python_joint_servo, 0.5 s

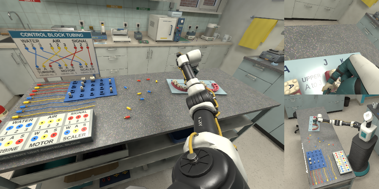R joints 44 68 49 23 -78 50, 348 -838 979, 8 0 -100, 3 -100 1, 5, tips 15 32 124, 16 59 126, 6 45 63, -10 43 56, -22 42 51. Torso joints 276. Base. Head -46 35. Camera 101 -65 1385, 51 -58 -63, -71 -70 7
arm.servo_j([0.772, 1.180, 0.851, 0.408, -1.355, 0.867])
arm.gripper.move(0.005)
arm.move_thumb(0.015, 0.032, 0.124)
arm.move_index(0.016, 0.059, 0.126)
arm.move_middle(0.006, 0.045, 0.063)
arm.move_ring(-0.010, 0.043, 0.056)
arm.move_little(-0.022, 0.042, 0.051)
torso.move(0.276)
base.move(0.000, 0.000, 0.000)
head.move(-0.799, 0.618)

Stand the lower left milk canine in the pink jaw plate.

arm.servo_j([0.763, 1.184, 0.861, 0.415, -1.360, 0.873])
arm.gripper.move(0.000)
arm.move_thumb(0.018, 0.047, 0.120)
arm.move_index(0.018, 0.043, 0.120)
arm.move_middle(0.006, 0.045, 0.062)
arm.move_ring(-0.010, 0.044, 0.055)
arm.move_little(-0.021, 0.041, 0.051)
base.move(-0.032, -0.055, -0.089)
